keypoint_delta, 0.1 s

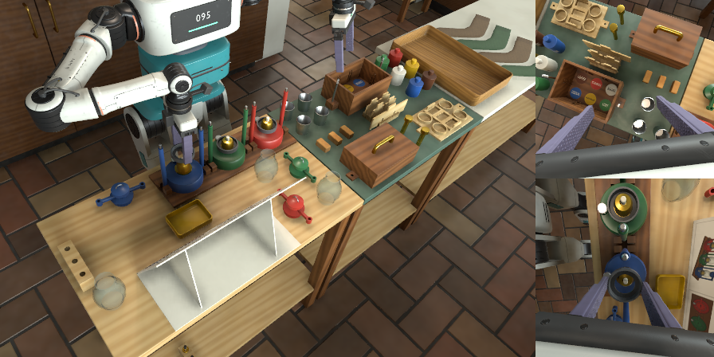R -158 934 883, 0 100 0, 49 0 -87, 68. L 348 830 1271, 24 97 -9, -36 0 -93, 128. Base. Camera 1059, 8 76 65, 100 -10 0

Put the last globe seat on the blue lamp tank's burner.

R500503500502500496498499504 L500500500 B500500500
